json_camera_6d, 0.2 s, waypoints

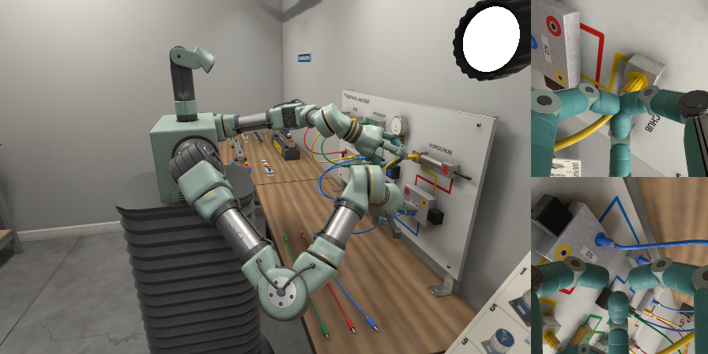R 348 88 827, 58 31 76, -79 -4 62, 18, tips 0 -18 132, 14 9 133, -14 7 132. L 391 -55 866, 90 43 7, 36 -82 45, 0, tips 0 8 134, 8 -4 133, -7 -3 133. Base. Camera 610, -4 -93 -35
{"right": {"position": [0.348, 0.088, 0.827], "rotation": [-0.221, 0.950, -0.219, -0.785, -0.040, 0.618], "gripper": 0.018, "thumb": [0.000, -0.018, 0.132], "index": [0.014, 0.009, 0.133], "middle": [-0.014, 0.007, 0.132]}, "left": {"position": [0.391, -0.055, 0.866], "rotation": [-0.245, 0.378, 0.893, 0.357, -0.821, 0.446], "gripper": 0.000, "thumb": [0.000, 0.008, 0.134], "index": [0.008, -0.004, 0.133], "middle": [-0.007, -0.003, 0.133]}, "base": [0.000, 0.000, 0.000]}

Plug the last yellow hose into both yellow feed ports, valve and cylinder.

{"right": {"position": [0.316, 0.103, 0.820], "rotation": [-0.405, 0.904, -0.133, -0.736, -0.236, 0.634], "gripper": 0.026, "thumb": [0.000, -0.020, 0.132], "index": [0.017, 0.010, 0.133], "middle": [-0.018, 0.010, 0.133]}, "left": {"position": [0.390, -0.055, 0.866], "rotation": [-0.247, 0.378, 0.892, 0.359, -0.820, 0.446], "gripper": 0.023, "thumb": [0.000, -0.014, 0.113], "index": [-0.019, 0.011, 0.104], "middle": [0.021, 0.012, 0.102]}, "base": [0.000, 0.000, 0.000]}
